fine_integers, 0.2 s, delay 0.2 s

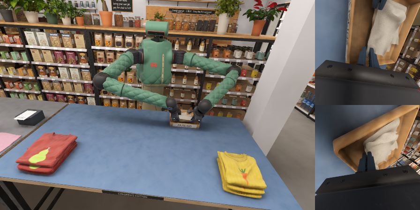R 667 85 40, -28 45 -85, -87 25 42, 3. L 698 195 40, -45 -10 -89, -87 26 42, 9. Base. Camera 1597 -281 711, -85 18 -49, 18 98 5
66660,8529,4029,-17091,24627,8507,255,69789,19518,4045,16666,-21146,-2909,938,0,0,0

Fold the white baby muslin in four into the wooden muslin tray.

66912,8420,3671,-17151,24358,7662,412,70070,19430,3615,16878,-21551,-2299,540,-1,0,3
